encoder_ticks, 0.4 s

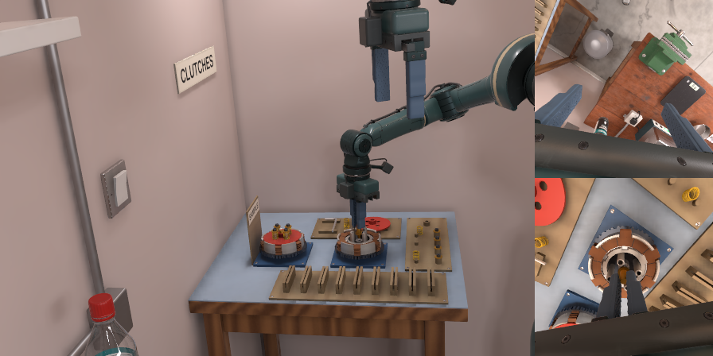R joints 17 70 -30 101 68 -81 -2, 388 -428 88, 2 0 -100, -39 92 -1, 9. L joints 139 22 -127 58 -45 103 -154, 516 213 537, 0 0 -100, 0 100 0, 110. Torso joints 500. Base. Camera 823 1022 724, -14 -94 -31, -98 18 -9
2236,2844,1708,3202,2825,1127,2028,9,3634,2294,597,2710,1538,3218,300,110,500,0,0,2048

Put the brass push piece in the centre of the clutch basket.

2233,2834,1702,3190,2815,1137,2024,24,3633,2293,597,2708,1538,3218,300,110,500,0,0,2048
